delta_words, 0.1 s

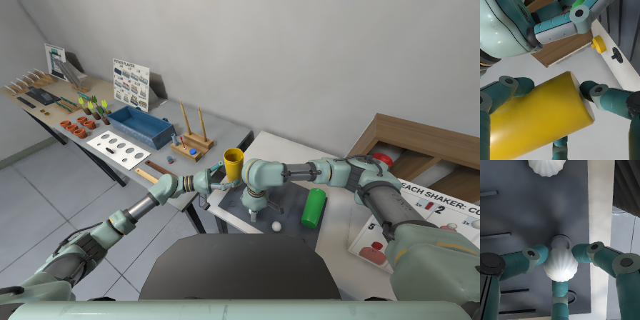R 53 594 268, 0 100 0, -92 0 -38, 28, tips 0 -22 146, 20 11 146, -19 11 146. L -21 497 354, 99 0 16, 0 100 0, 56, tips 0 31 145, 33 -19 146, -34 -19 146. Base. Head 0 48. Camera 1445, 0 75 67, 100 0 0

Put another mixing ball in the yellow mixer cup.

R left 2 up 70 near 10 tipnear 1 ccw 5 tipright 1 close 15t500514494i483490491m517490491 L right 0 close 15t500492498i466508487m533508487 B500500500 E501500
